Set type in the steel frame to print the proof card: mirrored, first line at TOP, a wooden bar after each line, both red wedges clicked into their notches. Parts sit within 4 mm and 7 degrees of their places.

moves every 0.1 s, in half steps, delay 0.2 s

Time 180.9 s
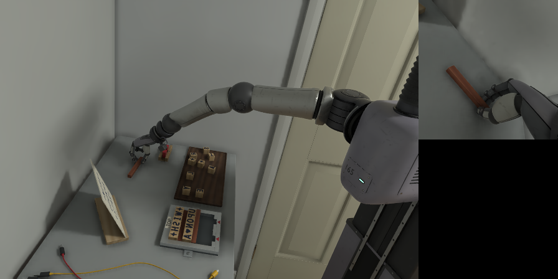C529 R459671506495600501401495516009t513529604i520551605m506550605r492534554e537585474

R504454498
R506450494r500500498
R513454489
R528466477r500500498
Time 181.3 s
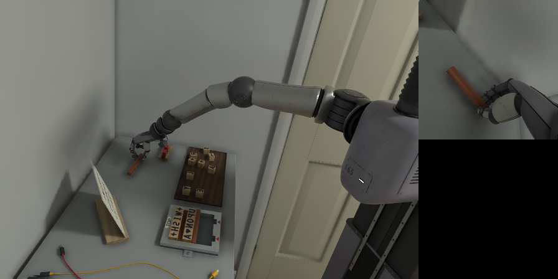C529 R459667506495600501401495516009t513528604i520550606m505550605r492534551e537580475

R540480463
R549492452498498499500
R548494447r500501498
R542488448500496500500e575506614
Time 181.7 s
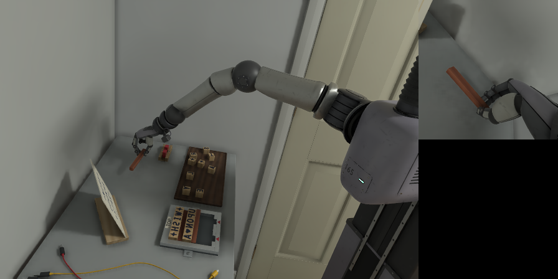C529 R462661503495600501401494516009t513528604i520550606m505550605r492534549e539569478

R538482451e567512588
R551482442502496501500e559514569
R568486424500496500500r499501500
R579488412
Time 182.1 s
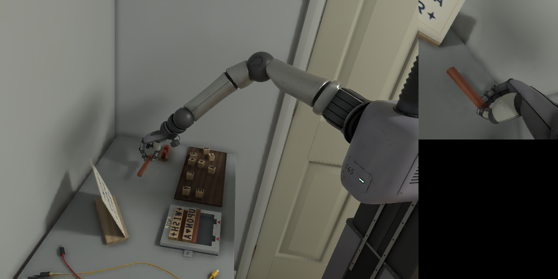C529 R469660496495600501401495515009t513528604i520550606m505550605r492535547e551567496

R585488406499496502500
R587490403
R590494402
R589498404500496500500
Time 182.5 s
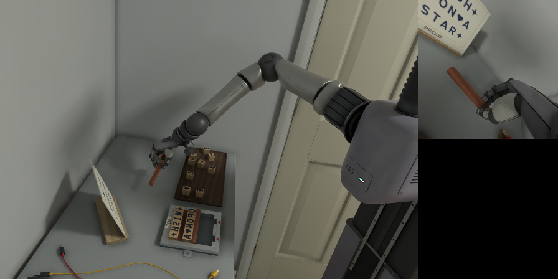C529 R482658481495600501401495513009t513528604i520550606m505550605r491535547e560569506

R589502404
R589506404498496499500e490506494
R589508404e473502479
R588510406498496499500e463504472
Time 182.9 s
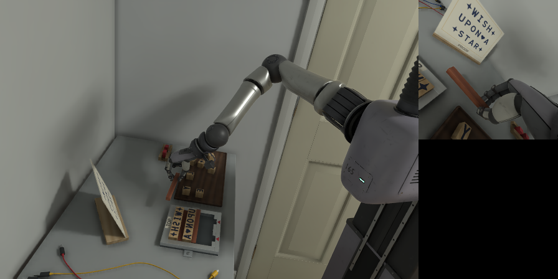C529 R497657465494600501401494511009t513528604i520550606m505550605r491535547e563570508

R588512406e449504456
R581512413e446508450
R572512424500498500500
R556510440500496500500t500509497i499495498r500501499
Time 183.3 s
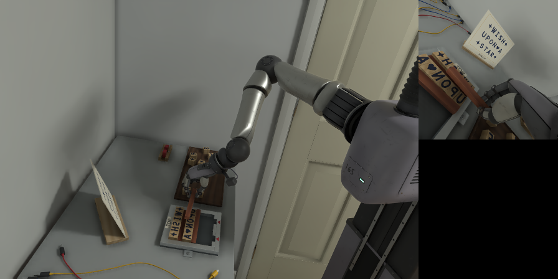C529 R512659448494600500401494509009t513528604i520550606m505550605r491535547e557571503

R540508456
R526504471
R516502484
R508500491
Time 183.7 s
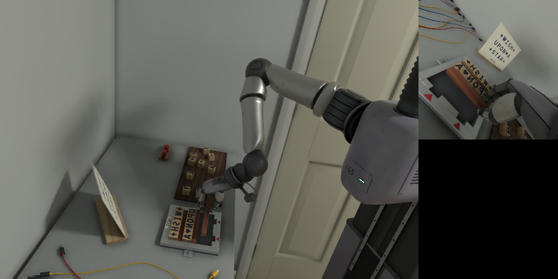C529 R522661437494600500400494508009t512528604i519550605m505550605r491536547e549572495

hold
hold
hold
R502506501505500499500
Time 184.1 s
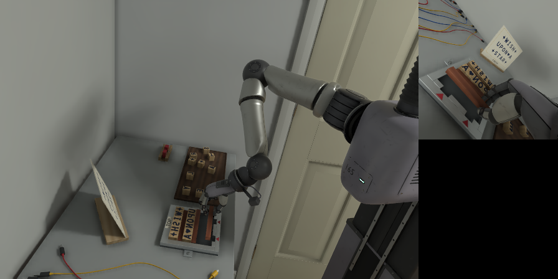C529 R524662435494600500400494507009t512528604i519550605m505550605r491536546e547573493

R501514503513502498500
R502520501513502498500
R501522498510502499500
R500520496
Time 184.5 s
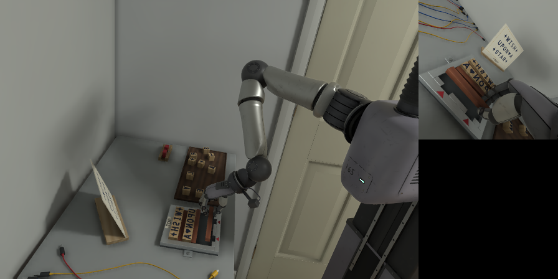C529 R524663436495600504400495508009t512528604i519550605m505550605r491536546e546573492

R501514494
R501510494497500501500
R502510497492500502500
R502512501490500501500
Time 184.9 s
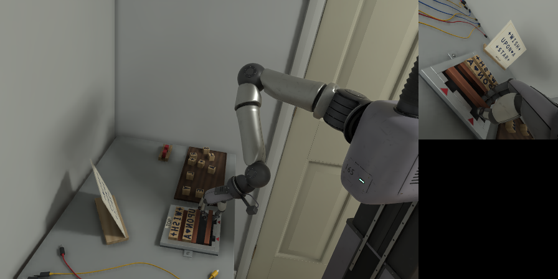C529 R524666435496600507400495508009t512528604i519550605m505550605r491536546e543575488

R502512501490500501500
R502510501493500500500
R500508500t501507498i500497499m500497499
R501506498t500502500i500499500m500499500
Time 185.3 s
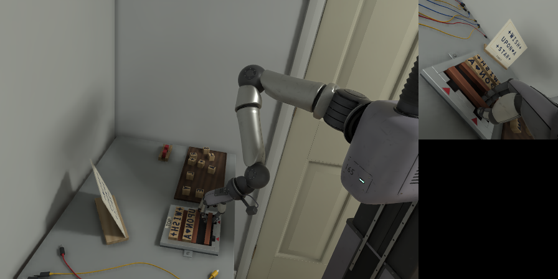C529 R524668435495600502400495509009t512528604i519550605m505550605r491536546e544576489

Rt500499500i500501500m500501500
Rt500498500i500502500m500503500
R498500499499500497500t500497500i500504500m500504500
R497496501499498486500t500497500m500505500
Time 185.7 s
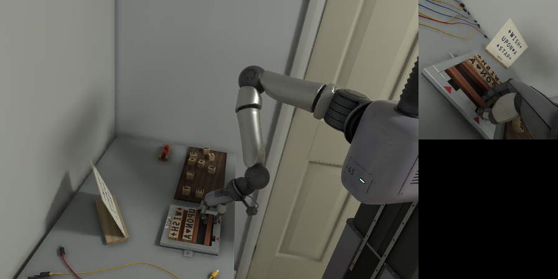C529 R524669435495600500401495509010t512527605i520550605m505550605r491536546e544577489

R495494501498498471500
R493492500498498460500m500506501e511468516
R494492499498498457500t500496500m500507502e509468512
R501496498498500464500m500509503e504476505
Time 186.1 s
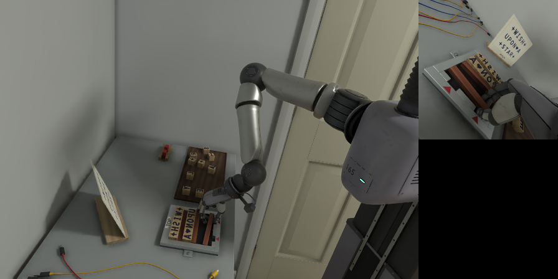C529 R525669435501600500400501508013t512526604i520554605m505549603r491536546e545575490

R506498497497500473500m500509503
R511502497t499500500m500510503
R511502497t500501500
hold
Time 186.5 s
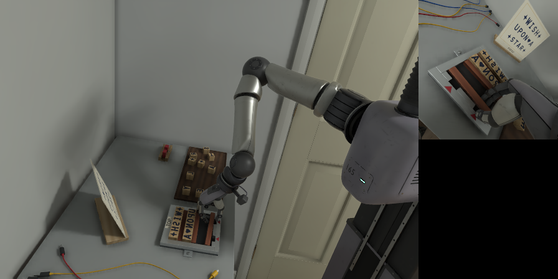C529 R526667435523597498403523507018t512522604i520554605m505553605r491536546e546570491

Rt500501500
R498502499500500500500i499498499
R494500499501500503500m500503500
R493496500i499497499m500502500
R496488500
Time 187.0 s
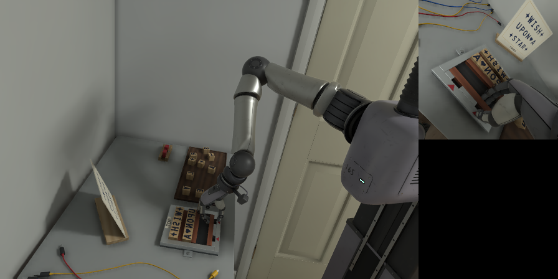C529 R527667435525597498403525507020t512524604i520556606m505557606r491536546e546570491

R496480500i500498500m500503501
R498474499i501500500m500502501
R501480498m500499500
Ri501501500m500497499r500499503
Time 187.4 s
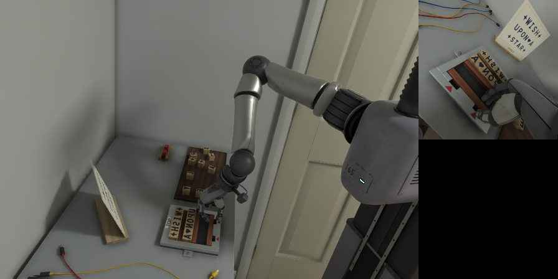C529 R526666435523597499403523507018t512524604i519553605m505557606r491536546e547569492

Rt501500500r501498505
Rr501498506
R501498498i500501501r500499505
Rm501500500r500499504
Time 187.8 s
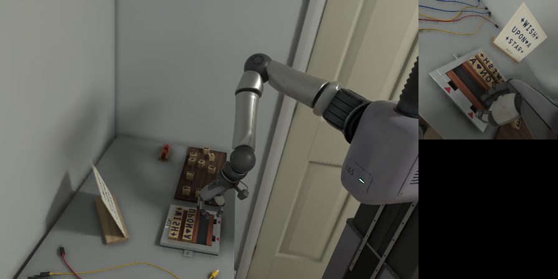C529 R526664435524597499403524507018t512524604i520554605m505556605r491536548e547568493

R502492501499504502500t500495500i500506500m501505500
R500484504501510503500
R499480513500520504500r500500501
R499484525501532505500t500498500i500502500
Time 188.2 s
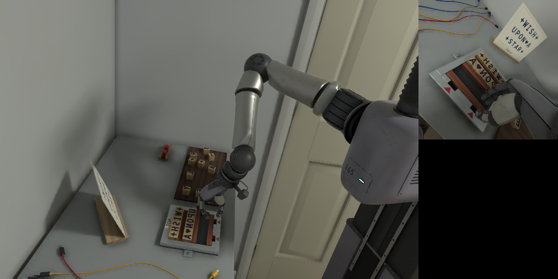C529 R526663435523597498403524508020t512523604i520556606m505556605r492534555e548568493

R497488540501542505500
R496490554503546506500
R495488564503546506500
R493488570503546506500
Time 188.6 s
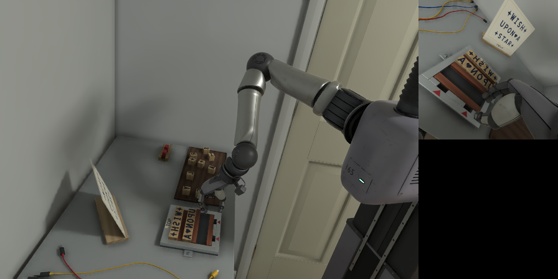C529 R525661438521598496404521520028t512519604i520560605m506560605r492534555e550568496

R491490574503546506500
R491490574503546506500
R493492575506546506500e545520538
R493492575506546506500e546522536
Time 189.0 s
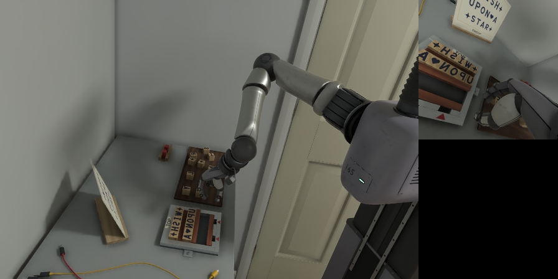C529 R524659451515599491414517549028t512519604i520560605m506560605r492534555e557569503

R491494574506546506500
R491494574506546506500
R491496574507546504500
R491498574507546504500
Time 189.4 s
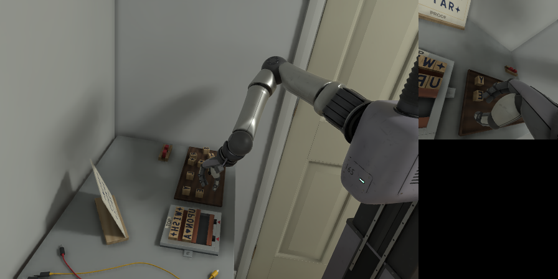C529 R522658462510599491428513568028t512519604i520560605m506560605r492534555e565572509

R491500574507546504500
R491502574508544502500
R491504574508546502500
R491506574508546502500
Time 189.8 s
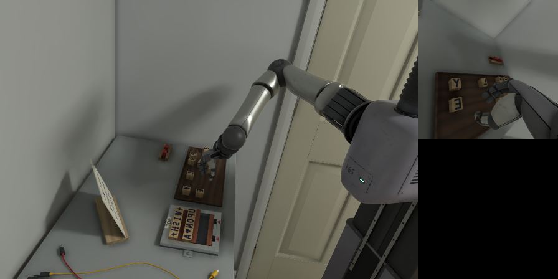C529 R520657477504600492452509587028t512519604i520560605m506560605r492534555e570575512

R491506574508546502500
R491508574508546502500
R491508574509546501500
R491508571509546501500
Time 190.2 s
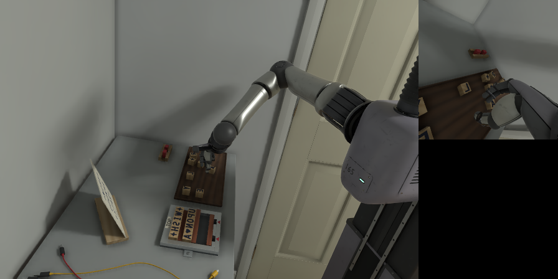C529 R519658489501600495474505597028t512519604i520560605m506560605r492534555e572576513

R491508567509546501500
R491508559507544500500
R492506549507542500500
R495504536507538500500
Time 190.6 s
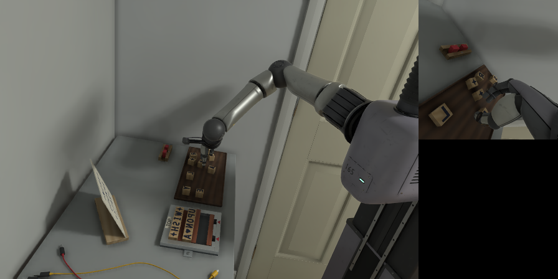C529 R517660502500600500502500600028t512519604i520560605m506560605r492534555e570575512

R497502521505530499500
R500500512503520499500
R500500504503510499500
hold
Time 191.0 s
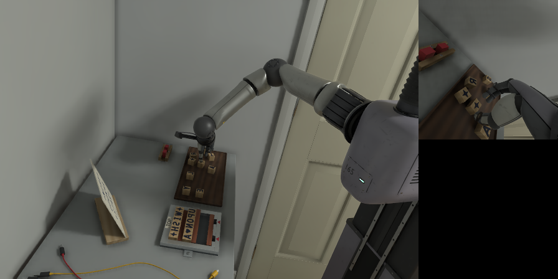C529 R516662511501600504528496596028t512519604i520560605m506560605r492534555e565574509

R500498500500502500500
hold
hold
hold
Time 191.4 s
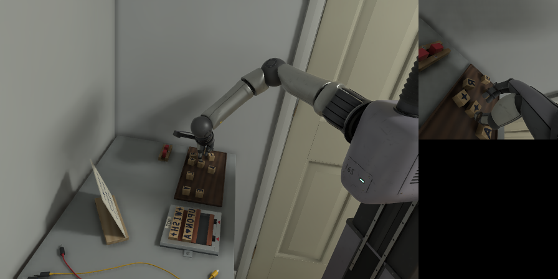C529 R516662511502600505532495594028t512519604i520560605m506560605r492534555e563573508

R501508498502500501500
R501516498502502501500
R502522501
R500524500
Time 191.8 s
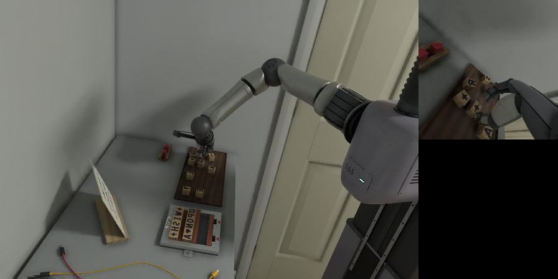C529 R516662511502600505533495594028t512519604i520560605m506560605r492534555e563574508

R501522498
R501518498
hold
hold
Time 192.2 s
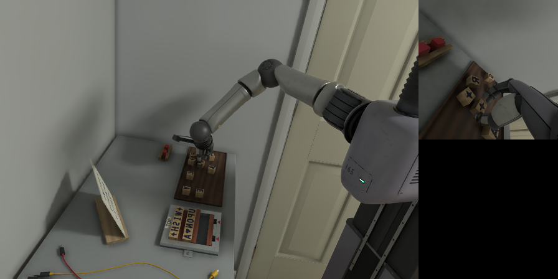C529 R516667512502600505534495594028t512519604i520560605m506560605r492534555e560574506

R501500498
Rt500504500i500496500m500496500
Rt500505500m500495500
Rt500505500i500495500m500495500
Rt500502500i500495500m500495500
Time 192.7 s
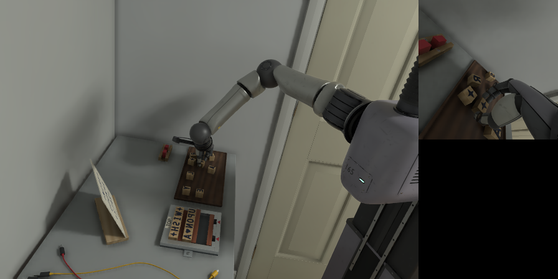C529 R516668512502600505534495594027t512519604i520559605m506559605r492534555e560574506

Ri500499500m500499500
Rt501507498i500499499m499498498r500500499
R501498498t501510497i499498499m499497498r500500497
R501492498t501509498
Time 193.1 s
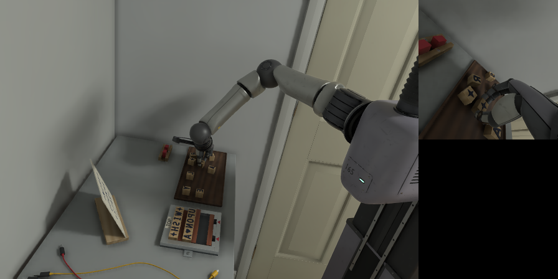C529 R516668512501600505534495594022t512521605i520556606m506555606r492534555e560574506

R501482498i499495499m500495499
R501470498r500500498
R501458498500498500500r500500498
R501456494500492500500t500509498i500496499r500500498
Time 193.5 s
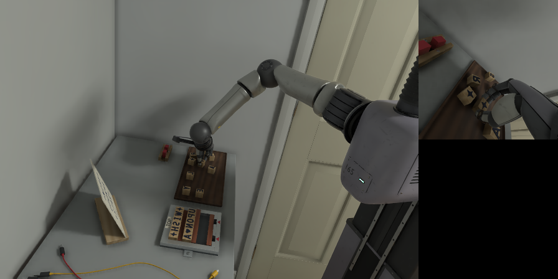C529 R516667512502600505534495594021t513523604i520557605m505556605r492534553e560574506

R503460488500484500500
R503472472500474500500r500500498
R503482455500464500500
R504488438501458498500
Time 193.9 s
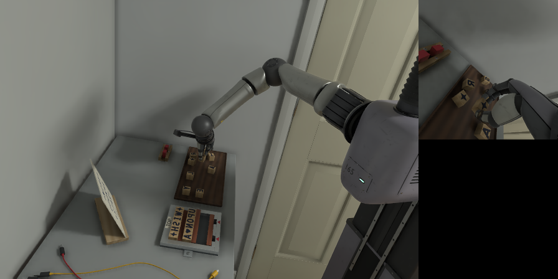C529 R516660511501600505530495595020t512522604i520556605m505556605r492534551e565573509

R504490421501454498500r500501498e501500503
R504490410500454500500e491500495
R505490405500454500500e480492486
R506490404500454500500
